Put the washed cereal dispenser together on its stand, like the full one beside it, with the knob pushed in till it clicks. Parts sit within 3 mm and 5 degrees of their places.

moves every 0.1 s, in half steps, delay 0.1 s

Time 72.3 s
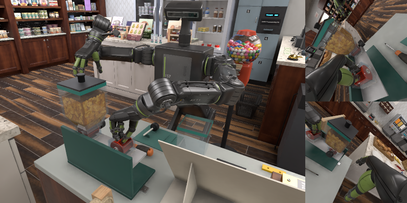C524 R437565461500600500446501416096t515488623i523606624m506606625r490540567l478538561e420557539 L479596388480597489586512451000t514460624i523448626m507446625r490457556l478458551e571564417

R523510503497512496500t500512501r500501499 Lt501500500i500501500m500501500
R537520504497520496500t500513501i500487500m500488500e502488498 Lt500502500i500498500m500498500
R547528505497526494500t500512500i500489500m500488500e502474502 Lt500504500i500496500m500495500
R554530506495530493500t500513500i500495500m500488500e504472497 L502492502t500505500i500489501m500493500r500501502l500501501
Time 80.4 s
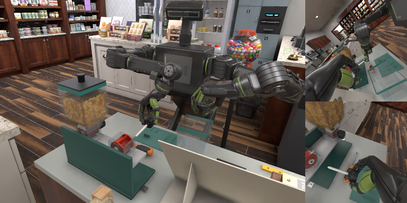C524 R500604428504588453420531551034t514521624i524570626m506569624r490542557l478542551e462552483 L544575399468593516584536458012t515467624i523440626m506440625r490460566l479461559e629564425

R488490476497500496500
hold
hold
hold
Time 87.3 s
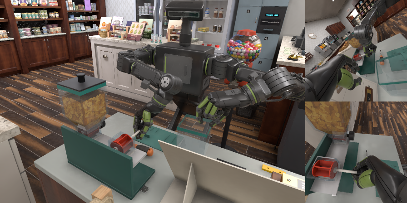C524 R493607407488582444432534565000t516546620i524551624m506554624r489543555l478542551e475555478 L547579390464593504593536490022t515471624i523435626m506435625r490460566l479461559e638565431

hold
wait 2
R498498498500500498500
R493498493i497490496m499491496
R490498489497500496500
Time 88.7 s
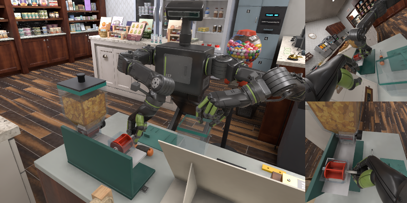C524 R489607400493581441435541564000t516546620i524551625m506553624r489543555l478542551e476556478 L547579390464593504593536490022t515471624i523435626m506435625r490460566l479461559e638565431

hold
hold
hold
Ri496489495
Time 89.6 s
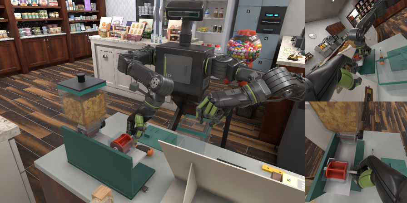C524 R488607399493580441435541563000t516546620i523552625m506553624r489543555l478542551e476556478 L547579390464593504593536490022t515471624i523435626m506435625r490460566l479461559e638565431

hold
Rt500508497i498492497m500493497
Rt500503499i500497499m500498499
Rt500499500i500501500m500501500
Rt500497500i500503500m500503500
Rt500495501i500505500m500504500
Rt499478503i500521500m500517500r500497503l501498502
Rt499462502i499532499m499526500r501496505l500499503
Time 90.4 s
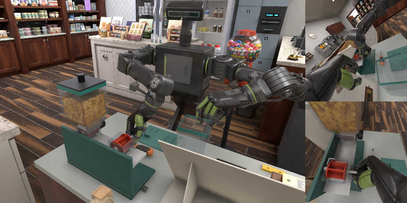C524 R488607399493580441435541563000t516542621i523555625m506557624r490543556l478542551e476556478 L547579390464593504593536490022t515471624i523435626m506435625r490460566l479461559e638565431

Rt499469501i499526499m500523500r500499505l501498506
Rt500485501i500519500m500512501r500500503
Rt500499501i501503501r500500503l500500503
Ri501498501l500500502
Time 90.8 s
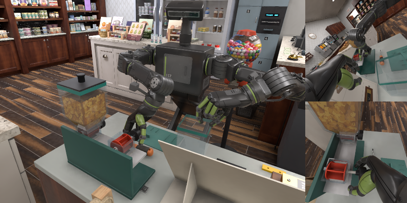C524 R488607399493580441435541564061t515508624i523586624m506583625r490541561l479539557e476556478 L547579390464593504593536490022t515471624i523435626m506435625r490460566l479461559e638565431

Rr500500502
Rr500500503
R500496502i500499500l501500501
Rr500500502
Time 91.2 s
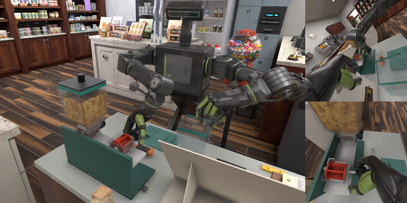C524 R488607399493580441435541563058t515511625i524584625m506583626r490540564l478539559e476556478 L547579390464593504593536490022t515471624i523435626m506435625r490460566l479461559e638565431

R499494506502496500500r500500502
R500494510504494499500
R500492514504492499500
R500490516506488499500
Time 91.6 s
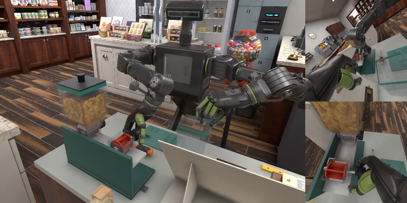C524 R488606400495581442433540563058t515511625i524584625m506583626r490540566l479539559e475556478 L547579390464593504593536490022t515471624i523435626m506435625r490460566l479461559e638565431

R500488516506488499500
R502486516506488499500r500500499
R503486518506486499500
R501488518508488499500
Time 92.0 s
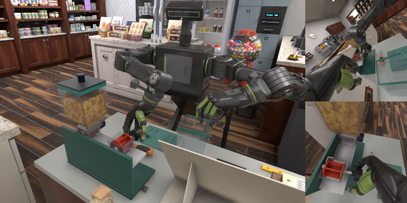C524 R489604403500584445428538558058t515511625i524584625m506583626r490540567l479539559e472554479 L547579390464593504593536490022t515471624i523435626m506435625r490460566l479461559e638565431

R500490516508488499500
R500488514506488501500
R502490512504490501500
R502492510504492499500
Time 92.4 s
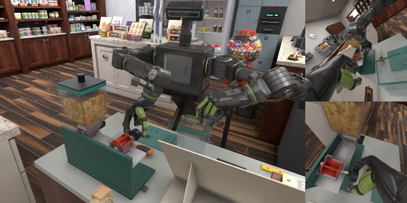C524 R489602406505587450423535553058t515511625i524584625m506583626r490540566l479539559e469552481 L547579390464593504593536490022t515471624i523435626m506435625r490460566l479461559e638565431

hold
hold
R499498504
hold
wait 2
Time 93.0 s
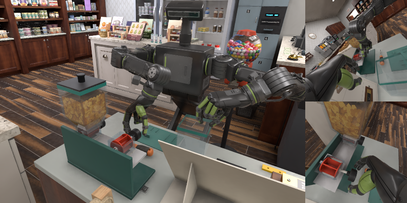C524 R490602407507587452421534551058t515511625i524584625m506583626r490540566l479539559e468551481 L547579390464593504593536490022t515471624i523435626m506435625r490460566l479461559e638565431

R498500502498500502500t500503500i500498500m500498500
R498502502494498503500t501513499i500493500m500493499r500500498l500500499
R498502502492496503500t500504500i500498500m500497500r499500500l500499500
R496502501491496505500t501515497i499491499m500491498r500500498l500500499
R498502500491498505500t499495500i500501500m500502500r500500501l500500501
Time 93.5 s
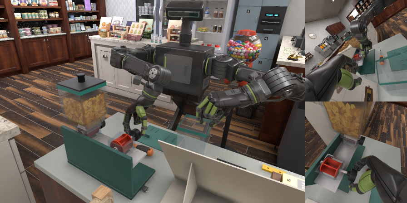C524 R489602407506586449420535549045t516519624i524579625m506578625r490540565l479539559e467551482 L547579390464593504593536490022t515471624i523435626m506435625r490460566l479461559e638565431

R498502500492498503500
Rt499490501
Rt500496500
Rt500499500
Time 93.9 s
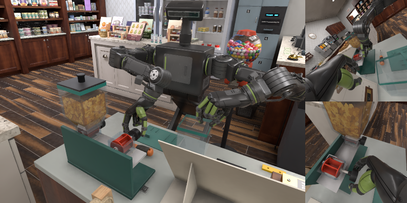C524 R489603406505583445418535545050t515514624i523580625m506580625r490540566l479539560e465552482 L547579390464593504593536490022t515471624i523435626m506435625r490460566l479461559e638565431

hold
Rt500506500i500495500m500495500
hold
Ri500495500
Rt500504500i500495500m500496500
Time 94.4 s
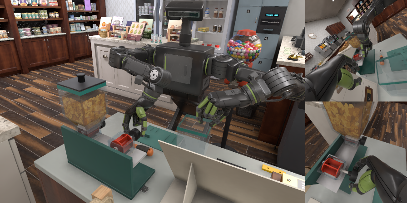C524 R489603406505583445418535545043t515518624i524576625m506576625r490540566l479539560e465552482 L547579390464593504593536490022t515471624i523435626m506435625r490460566l479461559e638565431

Rt500504500i500495500m500496500
Ri500495500m500496500
Rt500499500i500500499m500496500
Rm500496501
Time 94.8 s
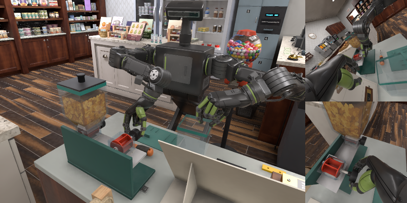C524 R489603406505583445418535546037t515520625i524572626m506572625r490540566l478539560e465552482 L547579390464593504593536490022t515471624i523435626m506435625r490460566l479461559e638565431

Ri500501500m500498500
Rt501514497i499493499m500496498r500500499l500500499
Rt502527494i499487498m500491496r500500497l501500497
Rt503535489i498483496m500486494
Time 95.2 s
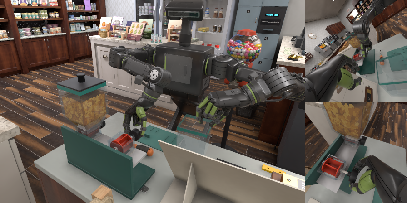C524 R489603406505583445418535546035t515520624i523572625m506570625r490540565l478539559e465552482 L547579390464593504593536490022t515471624i523435626m506435625r490460566l479461559e638565431

Rt503532490r500500497l501501497
R500496502502502500500t503532489i498482495m499485494r500500497l501500498
R500494502506502497500l500500498
R500492502507502495500r500500497l500500498
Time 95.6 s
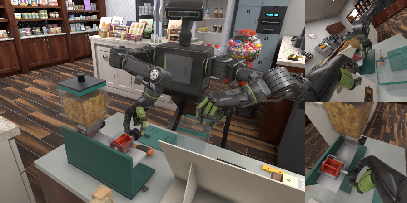C524 R489603406505584446418534547033t515522624i523572625m506570625r490540561l479540555e466552482 L547579390464593504593536490022t515471624i523435626m506435625r490460566l479461559e638565431

R500494502509502495500
R498494498507502495500r500501497l500501498
R495494497506502497500
R495496497
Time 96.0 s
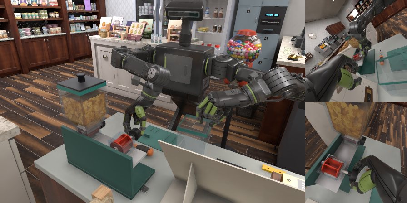C524 R489602406507587451420535550033t514522624i524572625m506570625r490540558l479540553e468551481 L547579390464593504593536490022t515471624i523435626m506435625r490460566l479461559e638565431

R495496497502500500500r500501498l500501498
R495498495
R495498497
Rm500484494r499502499
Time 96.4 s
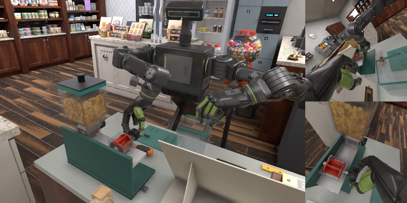C524 R488602404507588453421534551033t514522624i524572625m506570625r490541556l478541551e470551480 L547579390464593504593536490022t515471624i523435626m506435625r490460566l479461559e638565431

hold
hold
R496498501
R495498497
R493498493
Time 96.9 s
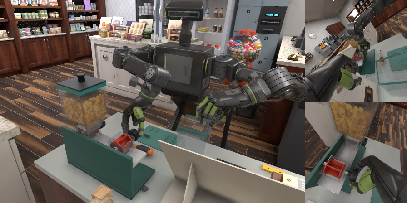C524 R488602404507588452421534550033t514522624i524572625m506570625r490543556l478541551e470552480 L547579390464593504593536490022t515471624i523435626m506435625r490460566l479461559e638565431

R493496491500500498500
R493496491
R491496491
R488496490
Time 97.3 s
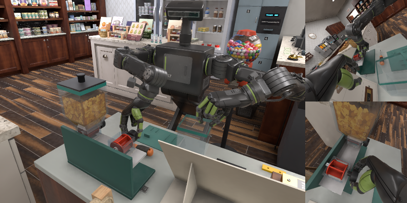C524 R487602402508588453421535551033t513522624i523571625m506570625r490543556l478541551e471552480 L547579390464593504593536490022t515471624i523435626m506435625r490460566l479461559e638565431

R488498488t506532490
hold
hold
hold
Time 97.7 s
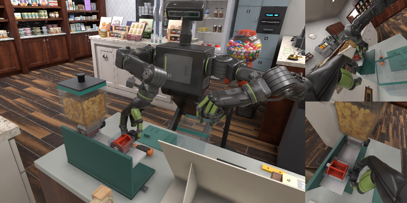C524 R487602401509588453421535551033t512522624i523571625m505570625r490543556l478541551e473552479 L547579390464593504593536490022t515471624i523435626m506435625r490460566l479461559e638565431

Rt508532489
hold
R489496496
R492496499
R494496503
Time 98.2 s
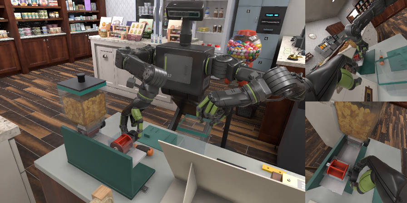C524 R487602401508588453421535551033t513522624i523571625m505570625r490543556l478541551e472552479 L547579390464593504593536490022t515471624i523435626m506435625r490460566l479461559e638565431

R497496507
R500496510
R502496512498500500500
hold
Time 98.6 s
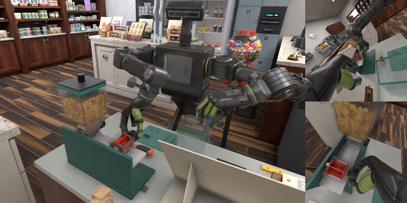C524 R487602402508587452421535550033t515521624i524571625m506569625r490543556l478541551e471552480 L547580389464593504593536490022t515471624i523435626m506435625r490460566l479461559e638565431

hold
Rt503525493i498487497m499489496 L509500521498508500500
Rt501509499i499496500m500496499 L518506540500516500500
Rt500499500i500501500m500501500 L527512555500522500500
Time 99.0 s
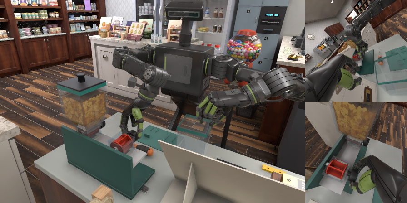C524 R487602402508587452421535550034t516521624i524571625m506569625r490543556l478541551e470552480 L548580392464593505592536486022t515471624i523435626m506435625r490460566l479461559e638565432

R501494508t500497500i500503500m500503500 L530518562500528500500
R504486514t499496500i500505500m500505500 L530526562500530500500
R505478521t499488499i500513500m500513500r500498504l500500503 L527528559502528500500
R501472532502498500500t499491499i500509500r500499504l500499503 L521528547502524500500
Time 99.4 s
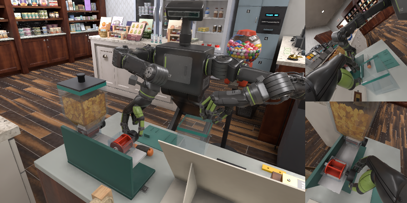C524 R488600404508587452421535550042t516517625i524575625m506573625r490543556l478541551e470551480 L554585405466593512587536468022t515471624i523435626m506435625r490460566l479461559e644566436

R493468544502494500500t499495500r500498507l501498506 L515526534502520500500
R472470557502490500500l501499503 L507514519
R453474564504488499500r500500504l500500503e432466547 L501502508500504500500
R436480569504486501500r500500502l500500502e426466558 L499498504
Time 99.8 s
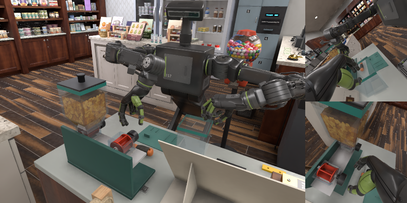C524 R484594414511588454418534546058t515510624i524583625m506583625r490540563l478540556e461547485 L557590411467593516583537458022t515471624i523435626m506435625r490460566l479461559e646567438

R428486570506484501500r500500502
R422492569506484501500
R419494565506484501500r500500502l501500501
R421496563506484501500
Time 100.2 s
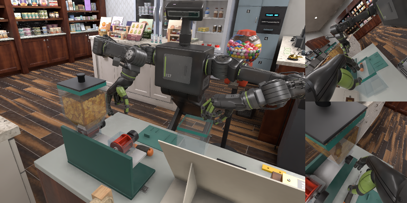C524 R468592429515590458413532537058t515510625i524583625m506583625r490541565l478540558e444542500 L557590411467593516583537458022t515471624i523435626m506435625r490460566l479461559e646567438

R426498558504486501500
R439498548505488503500l500499501
R453498538505490503500
R475498520
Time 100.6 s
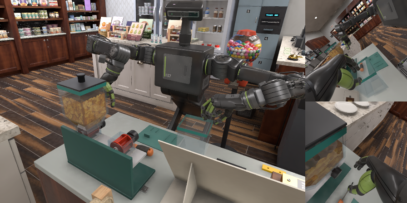C524 R454592440518591463409530529058t515510625i524583625m506583625r490541566l479539559e432543515 L557590411467593516583537458022t515471624i523435626m506435625r490460566l479461559e646567438

R491498507
hold
hold
hold
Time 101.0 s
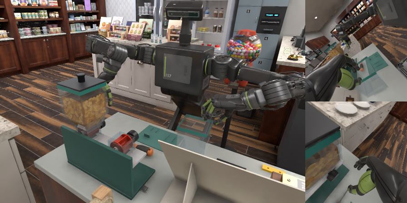C524 R452592442518591464408529528058t515510625i524583625m506583625r490541566l478539560e430543518 L557590411467593516583537458022t515471624i523435626m506435625r490460566l479461559e646567438

L498506502
L498518500
L500528498
L500532500
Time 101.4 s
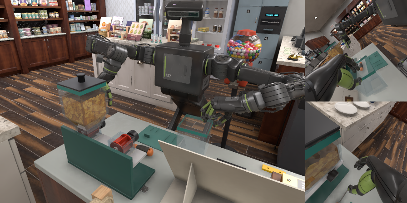C524 R452592442518591464408529528058t515510625i524583625m506583625r490541566l478539560e430543518 L557593411467593516583537458022t515471624i523435626m506435625r490460566l479461559e646567438

L500532502
L500528502
L498522502
L498516502
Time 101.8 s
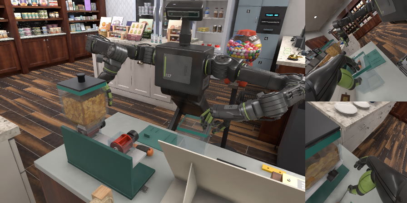C524 R452592442518591464408529528058t515510625i524583625m506583625r490541566l478539560e430543518 L557600410467593517583537458022t515471624i523435626m506435625r490460566l479461559e646568439

hold
L500500502
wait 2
Lt500495500i500506500m500505500
hold
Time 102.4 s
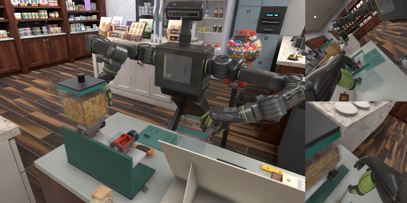C524 R452592442518591464408529528058t515510625i524583625m506583625r490541566l478539560e430543518 L557602410467593516583537458022t515471624i523435626m506435625r490460566l479461559e646568439

Lt500495500i500506500m500505500
Lt500496500i500506500m500505500
Lt500496500i500506500m500505500
Lt500496500i500506500m500505500
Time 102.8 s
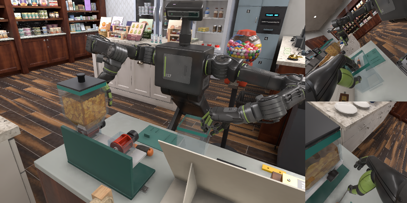C524 R452592442518591464408529528058t515510625i524583625m506583625r490541566l478539560e430543518 L557602410467593516583537458010t515466624i524442626m506441625r490460566l479461559e646568439

Lt500496500i500506499m500505500
Lm500505500
Lt500492497i499505498m500503498
Lt502478490i497511495m499508494r500500497l500500498
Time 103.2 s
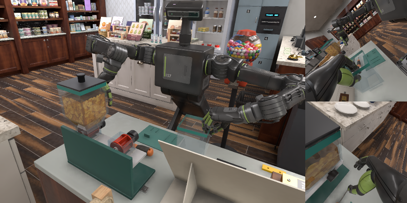C524 R452592442518591464408529528058t515510625i524583625m506583625r490541566l478539560e430543518 L557602410467593516583537458001t515463625i524447626m507447626r490460566l479461559e646568439

Lt505466482i495517492m498514491
Lt505464480i495519490m498515490r500500497l501500497
L499494504i494519491m497516491r500500497
L497480505500496500500t505466481m496517490r500500497l501499498
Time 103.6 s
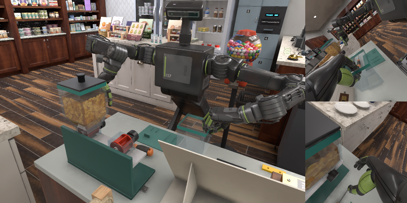C524 R452592442518591464408529528058t515510625i524583625m506583625r490541566l478539560e430543518 L557602410467593516583536458000t515460623i524448625m509447624r490460563l479461557e646568439

L494464503500492500500r500500497l500500498
L488446504500484500500r500500497l500500498
L481434505500478502500
L471426507500470502500r500499497l500499498
